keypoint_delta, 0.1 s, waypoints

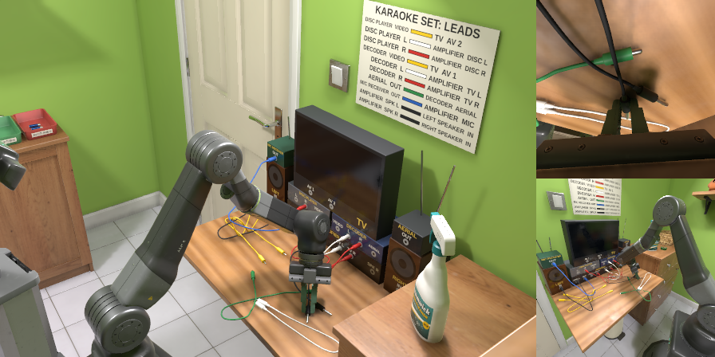R 102 1006 1064, -6 90 -44, 99 0 -12, 13. Base. Camera 1822, 0 49 87, 100 1 0

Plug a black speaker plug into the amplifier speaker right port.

R500469501523501495498501502 B500500500
